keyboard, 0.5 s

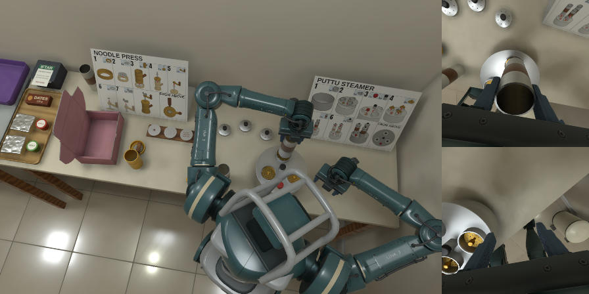R 389 1215 335, 0 100 0, 77 0 -63, 72. L 254 1129 489, 1 100 -2, 99 -1 -16, 53. Base. Camera 1395, 0 93 38, 100 0 0

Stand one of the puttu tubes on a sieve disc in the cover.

L> a3 f7 s3 x9
